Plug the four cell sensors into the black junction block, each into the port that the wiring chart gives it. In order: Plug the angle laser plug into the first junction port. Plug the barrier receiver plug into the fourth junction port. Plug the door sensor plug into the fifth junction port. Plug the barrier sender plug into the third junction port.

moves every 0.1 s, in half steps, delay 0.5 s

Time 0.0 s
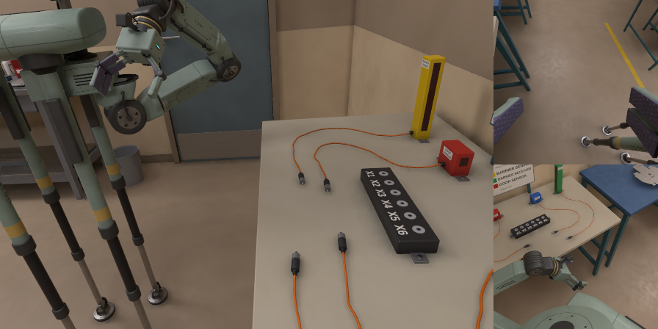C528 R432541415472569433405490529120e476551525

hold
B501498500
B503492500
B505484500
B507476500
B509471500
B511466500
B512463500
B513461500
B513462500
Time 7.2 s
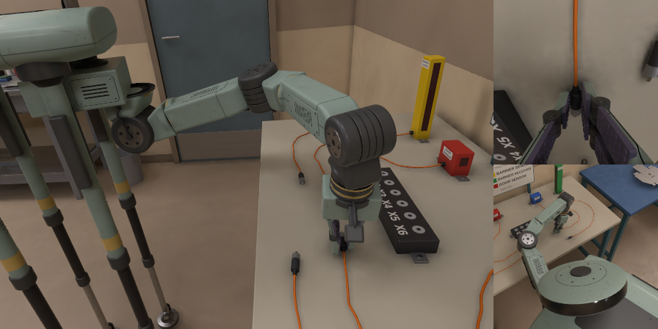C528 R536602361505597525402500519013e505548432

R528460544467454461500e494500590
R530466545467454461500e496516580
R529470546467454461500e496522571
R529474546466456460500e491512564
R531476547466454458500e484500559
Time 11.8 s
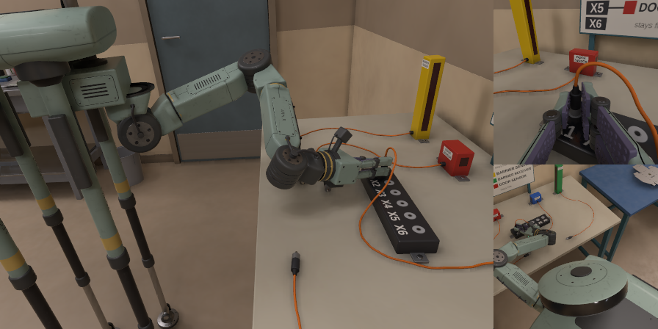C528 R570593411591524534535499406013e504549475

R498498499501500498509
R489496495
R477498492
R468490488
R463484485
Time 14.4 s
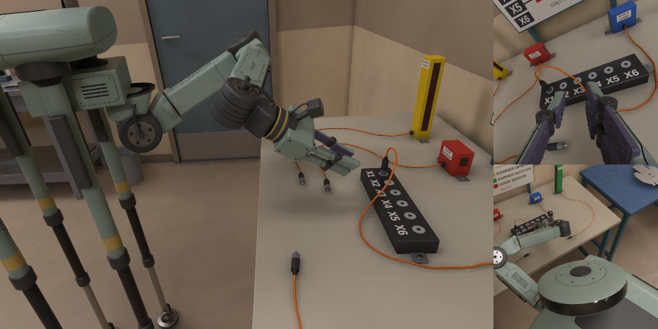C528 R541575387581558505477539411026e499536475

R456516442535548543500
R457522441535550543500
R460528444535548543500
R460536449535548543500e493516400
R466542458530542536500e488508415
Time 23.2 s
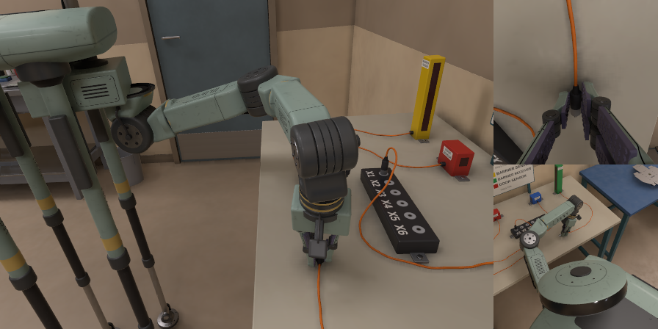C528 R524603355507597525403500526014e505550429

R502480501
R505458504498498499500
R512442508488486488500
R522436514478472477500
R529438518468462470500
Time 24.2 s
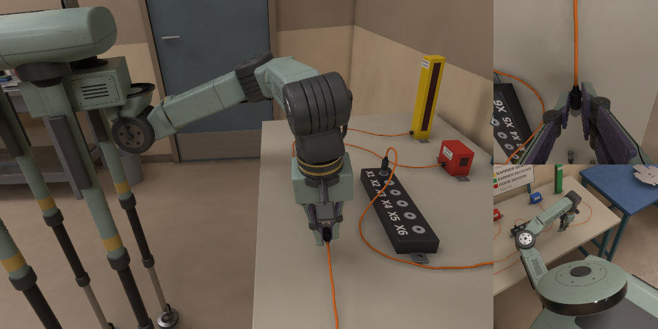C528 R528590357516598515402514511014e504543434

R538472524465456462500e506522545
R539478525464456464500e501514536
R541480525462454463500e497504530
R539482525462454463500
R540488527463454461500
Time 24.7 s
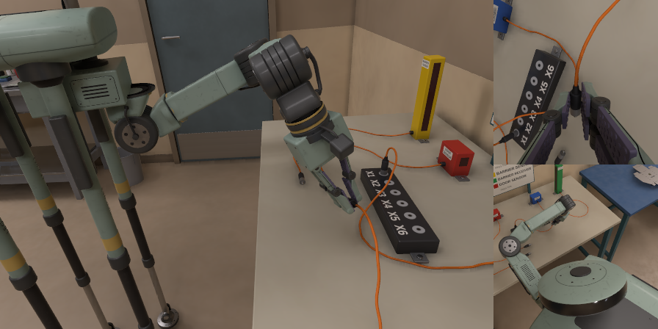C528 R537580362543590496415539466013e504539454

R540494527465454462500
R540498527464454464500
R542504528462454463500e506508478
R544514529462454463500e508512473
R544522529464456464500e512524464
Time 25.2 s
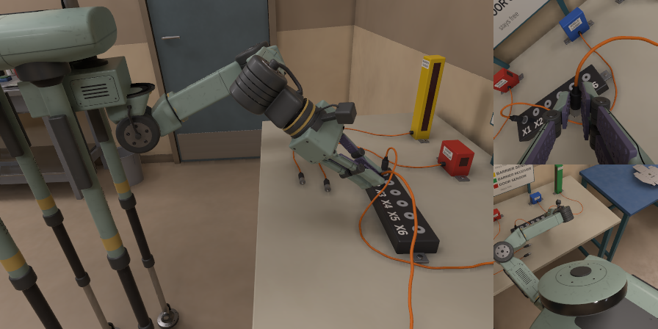C528 R548573370577564494459541418013e504542463

R541538525473464472500e509516467
R538550522482476481500e506514472
R525544513492488490500e506514487
R514536508e502506495
R505520502e499496497
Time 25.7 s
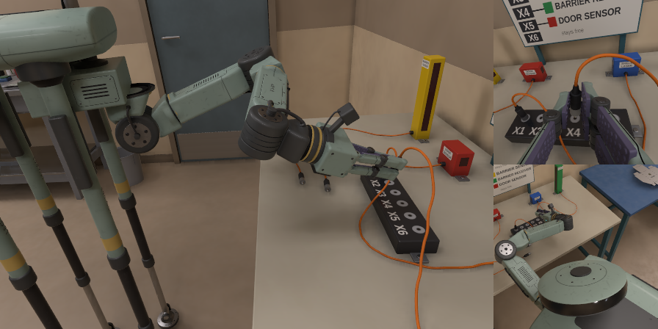C528 R559573377592538511505517402013e505544460

hold
hold
R502512501497500501500
R503524499496500498500
R501526498e502508495
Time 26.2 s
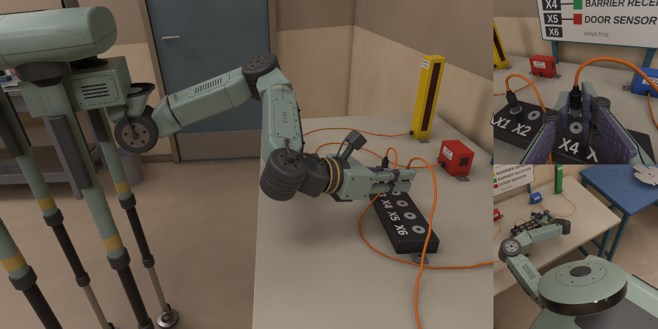C528 R567585382594525525525500403013e507548454

R498520499498500499500e499494493
R498516499e496486494
R500516500e497490492
R500516500
R500516500
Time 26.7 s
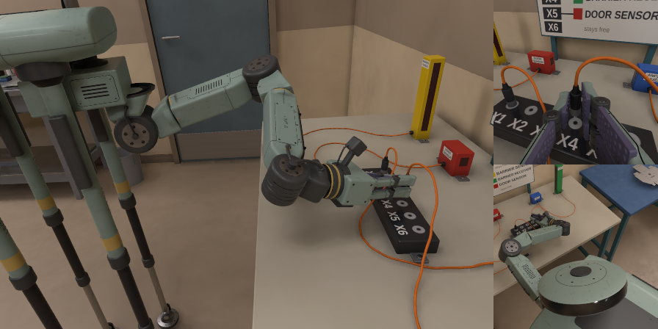C528 R568588381594525524525499403013e508549454

R500516500
hold
hold
R503518499
R503522499
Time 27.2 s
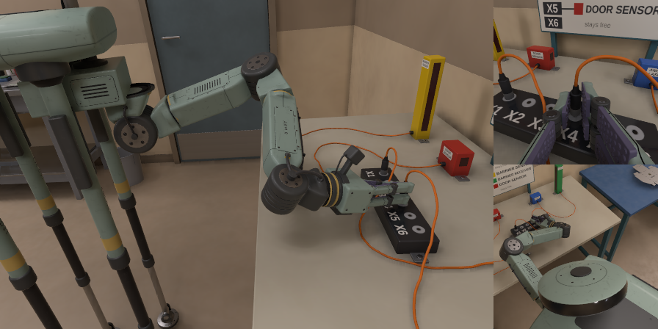C528 R568592381594524524525498403013e507548452

R503526499
R502528501
hold
hold
R501516498
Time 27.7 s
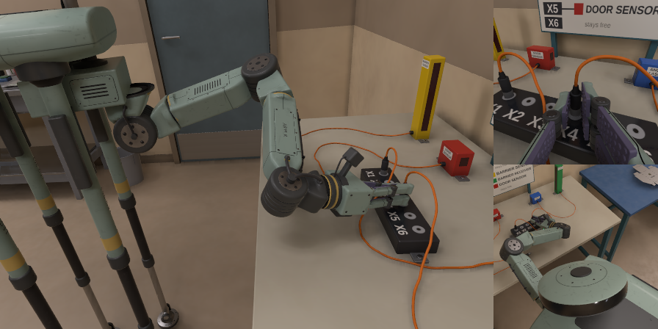C528 R567592381594523524526498403013e507548452

R501508498
R500502500
R500496500
hold
hold
R500498500500500500510
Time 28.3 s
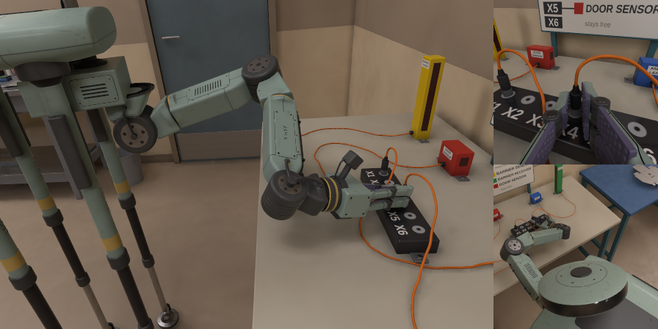C528 R568594381594523524526498403013e508549451

R498500499500500500509
R488498497
R477496494
R467488491
R461482489
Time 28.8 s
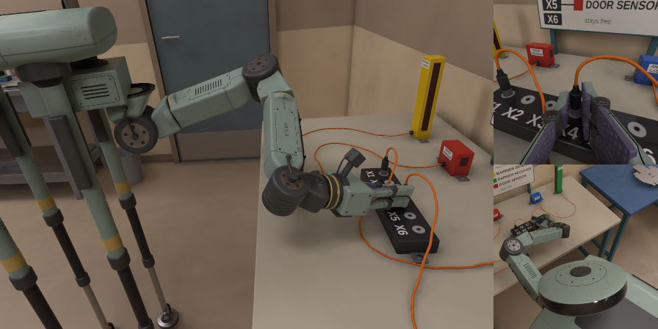C528 R568593381594526524525498403014e507549452

R465478490
R470476493
R484484497
R495496498
hold
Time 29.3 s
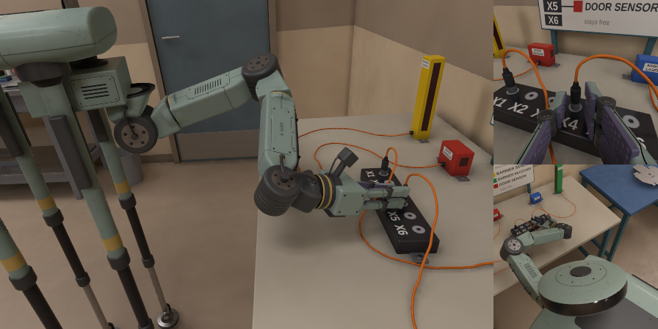C528 R563592380594526524525498403023e507548451

hold
R490482502497498503500
R480466506490494508503
R472458518478484519500
R472460531467474529500e496494527
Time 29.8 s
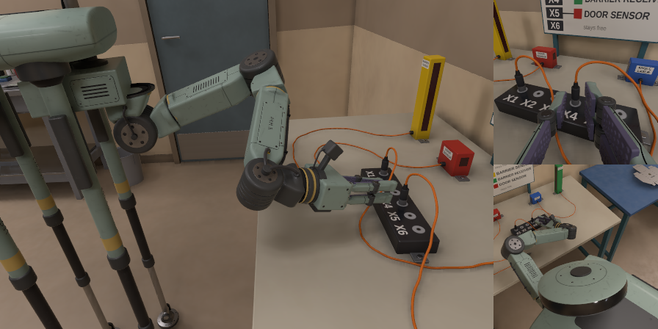C528 R557587379594526524525498403023e506545450

R474468543459468536500e493488539
R475474550454466543500e488482550
R477482555451464544500e484480559
R480490559451462544500e485492566
R482498558451464544503e485498572
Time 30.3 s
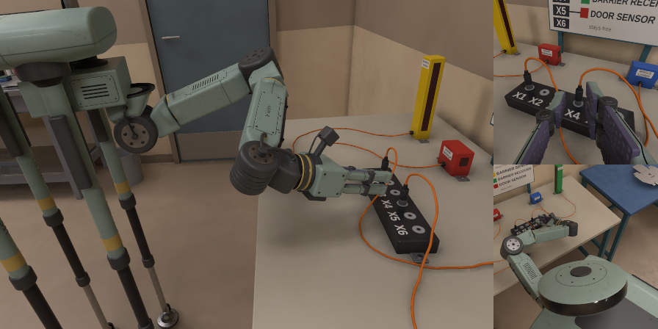C528 R553582380590535527531492405026e506544453

R485504557451464544500e485512577
R487510558451464544500e479514580
R487518558451464544500e477526584
R488526556451464544500e472530586
R489536552453464545500e473546582
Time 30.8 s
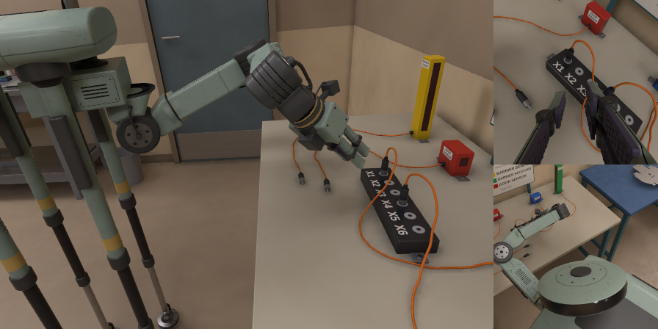C528 R546575394559576527565474428026e503540467

R493546545458466540500
R494552532463474532500
R495548520478486519500
R498540510491494509500
R501522503
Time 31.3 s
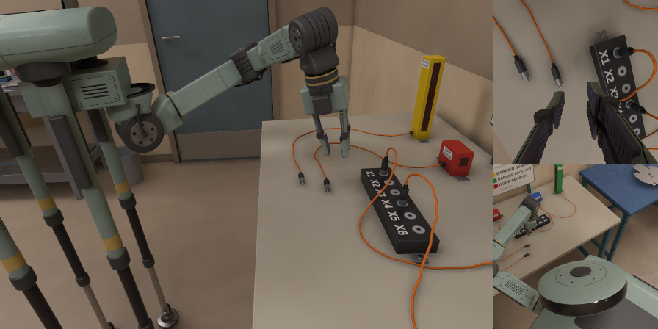C528 R542579409518598499592482465029e497545489

R500508500
hold
R500500500
R500502500
R500512500
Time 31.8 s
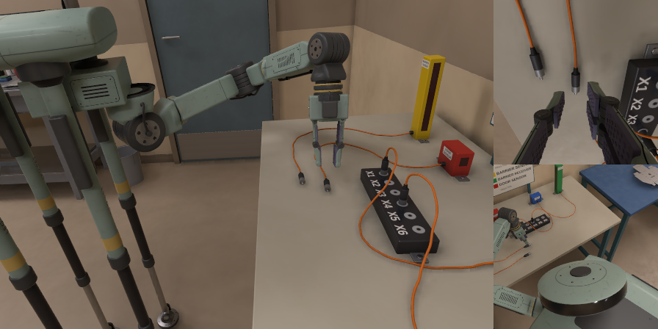C528 R541591417497597474599500487029e493560502

R500526500
R501536498
R499538497
R498534499
R500526500
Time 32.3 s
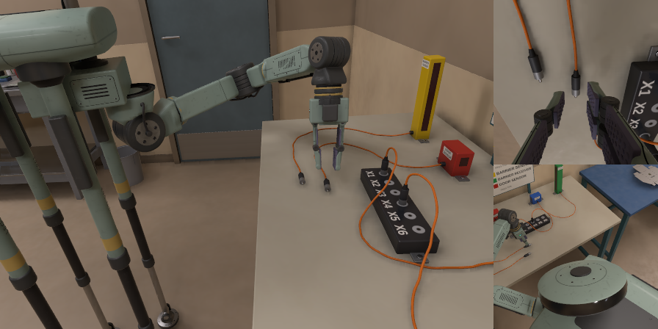C528 R541592417496597474599500487029e493561503

R500516500
R500510500
hold
hold
R500500500500502500471
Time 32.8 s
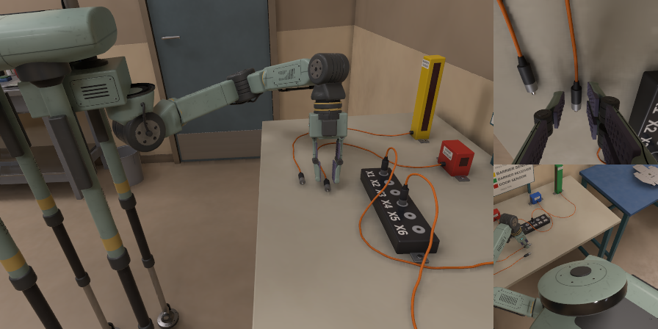C528 R541601416496597474599500487029e493565504

hold
R500500500500500500500
hold
hold
hold
hold
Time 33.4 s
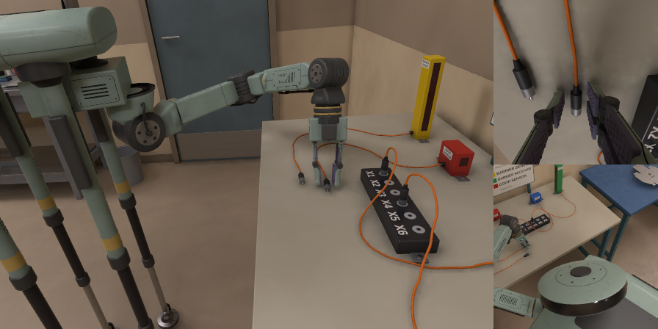C528 R541603416496597474599500486029e493566504

hold
hold
hold
R501480498e502494496
R503458493501502498500e509482484
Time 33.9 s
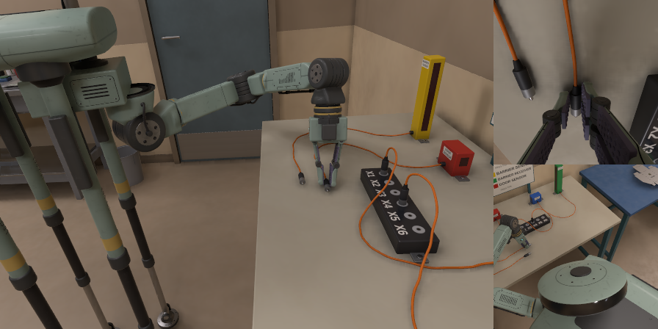C528 R541603416496597474599500486014e493566504

R508438482515510487500
R512428468529520476500
R518430456537528467500
R524436447544532461500
R525446445545532459500
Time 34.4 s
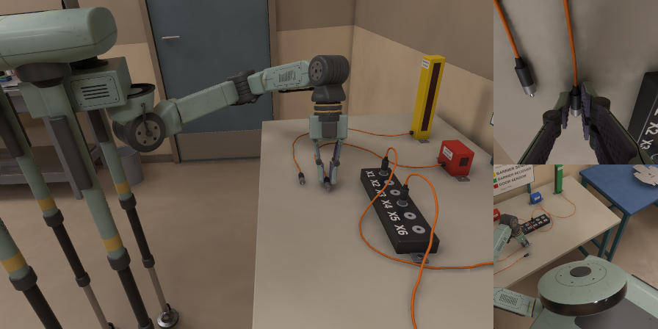C528 R541600416496597474599500486013e493566504

R525454445545534459500
R528462443545536459500
R528470443545534459500
R529476441546534457500e508478420
R528482443546534457500e513500429
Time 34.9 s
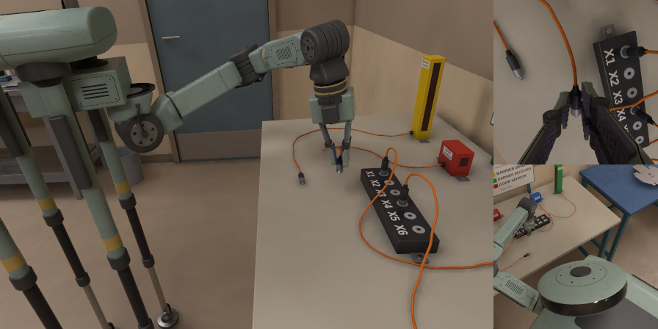C528 R545584407517599499592484465013e498546487

R531490442545536459500e508500433
R534496441545536459500e510510441
R535508443545534459500e510514445
R537524444545534459500e506512448
R534540454535528467500
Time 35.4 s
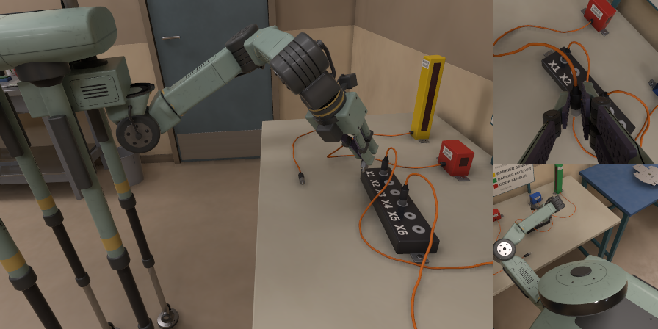C528 R553573390560575528564476427013e499532464

R530554468524520480500
R524554482513512491500
R515542496
R506524501
hold
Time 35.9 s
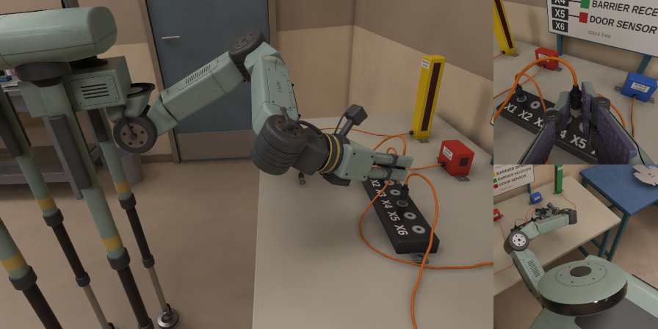C528 R562575375590534528532494405013e502534447

hold
hold
R502512501
R502524501501500498500
R502526501
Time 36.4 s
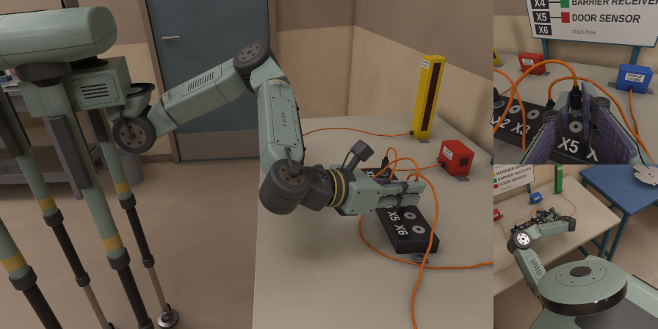C528 R567585371594526524525500403013e504539442

R500520500
R500516500
R500516500
R500518500
R500518500
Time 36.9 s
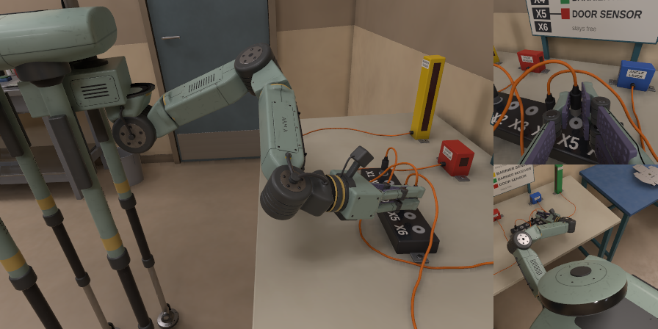C528 R567588371594525524525500403013e504541442

hold
hold
R502512501
hold
R502514501
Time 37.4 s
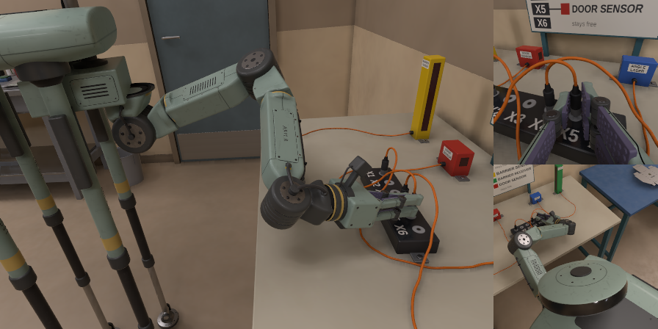C528 R567592371594524524525500403013e505543441

R502518501
R502522501
R502526501
R502528501
R502522501
hold
R502516501
R502510501
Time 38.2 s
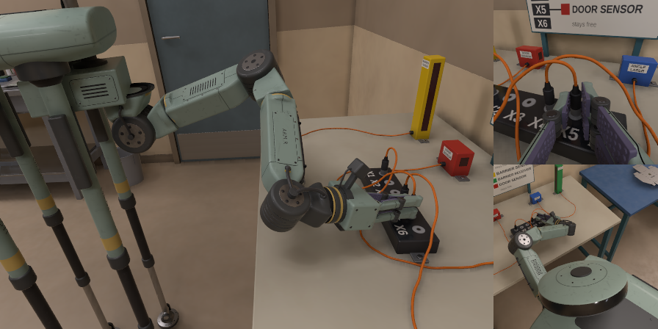C528 R567593371594523524525500403013e506544440

R502502501
R500496500
hold
hold
R500498500500500500510
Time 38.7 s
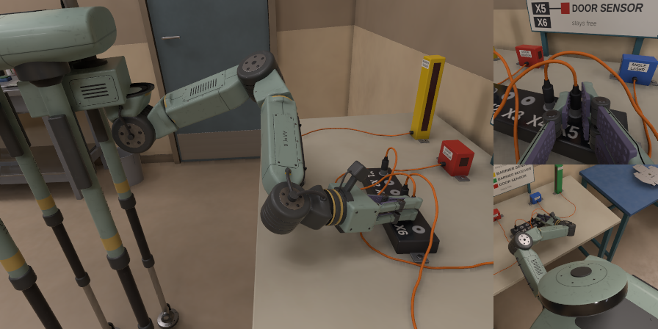C528 R567593371594523524525500403013e506545440

R497498501500500500509
R487498499
R478496494
R467490489
R461484489
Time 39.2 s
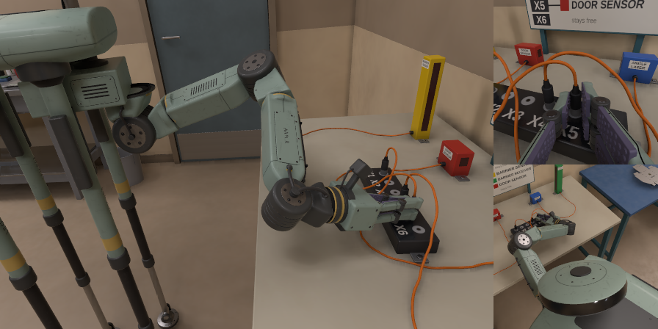C528 R567593371594526524525500403013e506544441

R463478490e491480487
R470476493
R483484494
hold
hold
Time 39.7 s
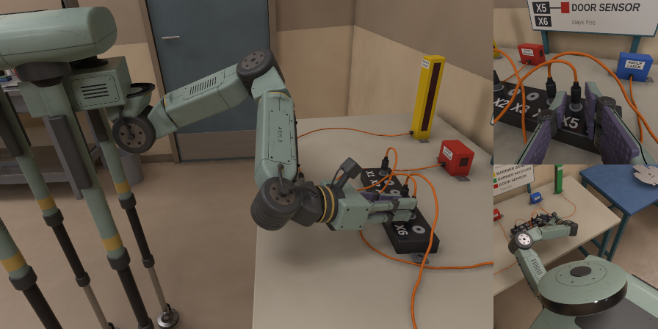C528 R562591370594525524524500403023e505543440

hold
R489482506497496503500
R475466511490492507503
R465458528476482518500
R460460548465472528500
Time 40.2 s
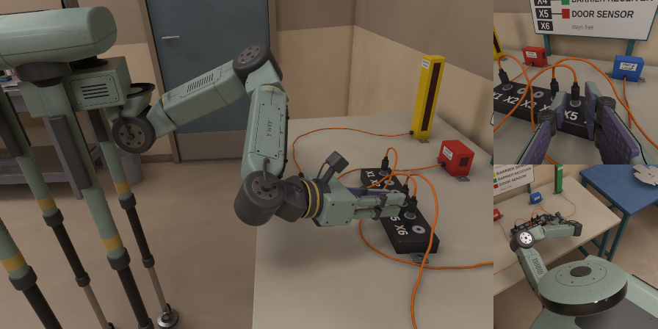C528 R556587369594526524525500403023e504540438

R459468565456466535500
R459476576451462539500
R459484585450460543500e498510591
R460492587450460543500e487502600
R463498586450460541503e481504608
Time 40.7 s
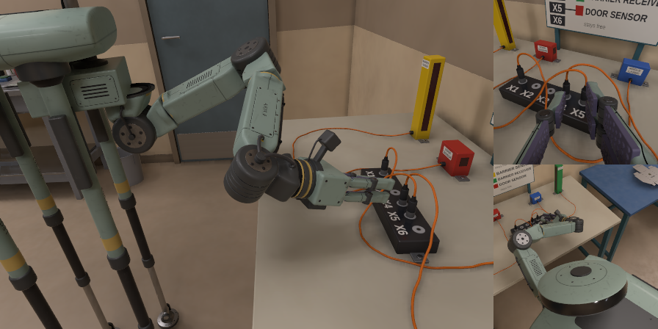C528 R550580373588538529534491407026e503537442

R464504587448460542500e473510617
R465512585450460543500e459510622
R467518586450460543500e454526620
R468526584448460542500e443536624
R470536581448460542500e441558620
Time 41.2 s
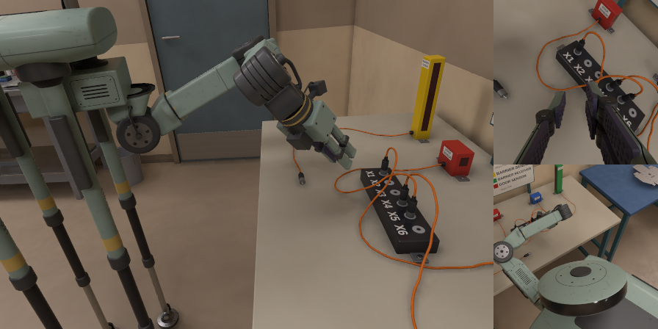C528 R539575394555579527570473434026e502538465

R476544566454464538500
R482552549463472532500
R490550531477482520500
R495540515490492508500
R498522505
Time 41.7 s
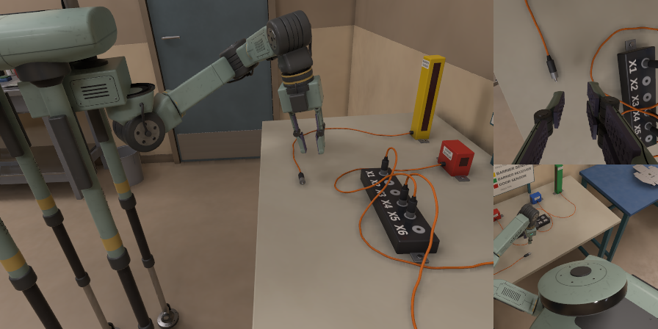C528 R530580417516599496596484476029e491543498

hold
hold
R501514498
R501528498
R500536500
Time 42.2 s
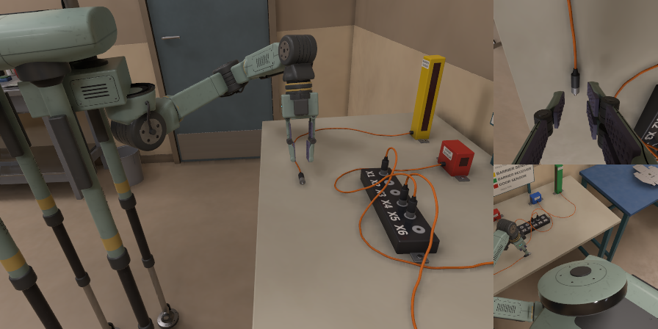C528 R527592427499596474600500496029e482561515

R500538500
R501534498
R500526500
R500516500
R500508500
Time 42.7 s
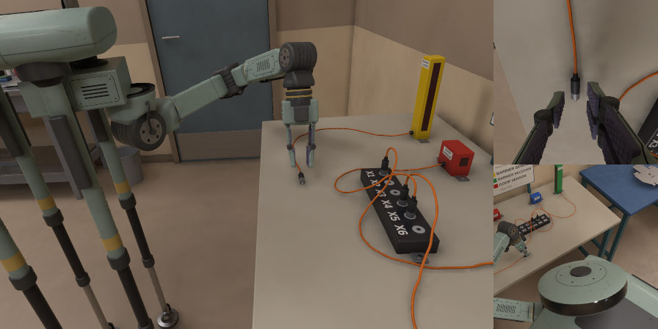C528 R527596427499597474600500496029e481562516

hold
hold
R500500500500500500471
hold
hold
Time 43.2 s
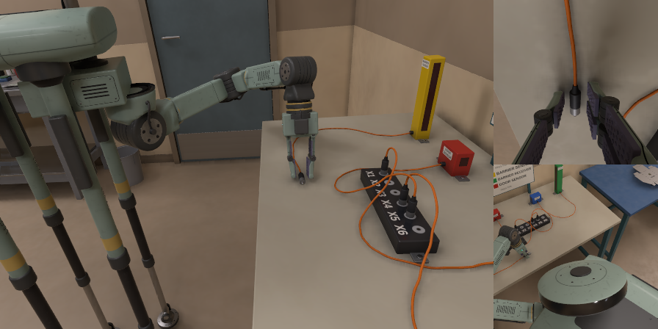C528 R527603427499597474600500496029e481566517

hold
hold
hold
hold
hold
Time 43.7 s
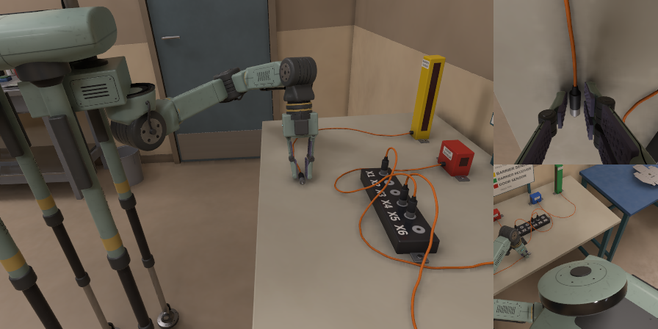C528 R527603427499597474600500496021e481566517

hold
hold
R501480498
R504456495503502499500
R516438485516512490500e527448466
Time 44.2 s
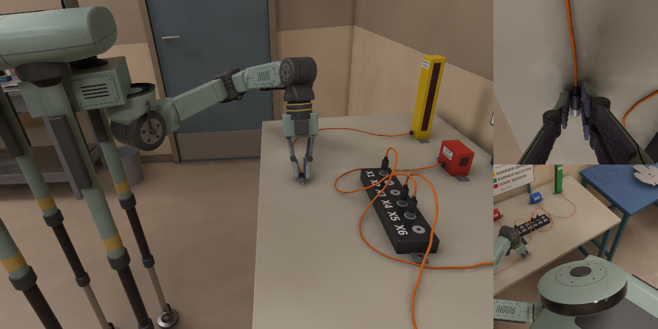C528 R527603427499597474600500496014e481566517

R525428474530522478500
R534430465539530467500
R540436461546536462500
R544446456549538461500
R545456455547536460500
R547462455547536460500
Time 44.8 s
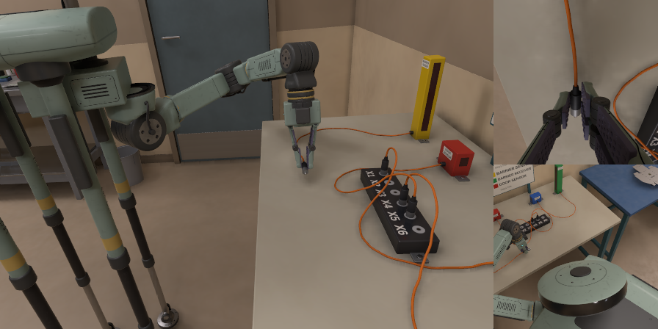C528 R529593424503598481599495490013e484560513

R546470457547536460500e521468426
R549476456547538460500e525490432
R550482453549538461500e519490434
R549488454547536460500e520500443
R552496453547538460500e525520454
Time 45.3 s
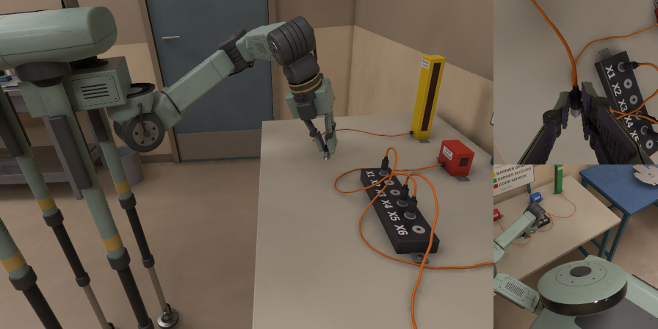C528 R540578413537591517584475452014e492536491

R553510456548538463500e524526462
R555524457546538462500
R552540464537530468500
R543554473525522479500
R528554487513512491500
